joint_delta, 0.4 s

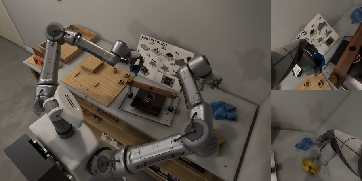R joints 129 72 -114 101 88 -76 83, 692 -353 1202, 0 0 -100, 83 -56 0, 46, tips 14 20 134, 25 82 136, 7 82 135, -11 44 71. L joints 121 59 -106 117 79 -56 79, 651 95 1100, 0 2 -100, -98 18 1, 47, tips 13 -18 134, 26 -81 136, 7 -81 135, -11 -47 60. Torso joints 646. Base. Camera -76 -501 2002, 49 41 -77, 63 -77 0

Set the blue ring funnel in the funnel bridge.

Rt500500500i500500500m500499500r500499500 L540391542458543462558485t501473494i498515497m500512497r500501500 B500500500
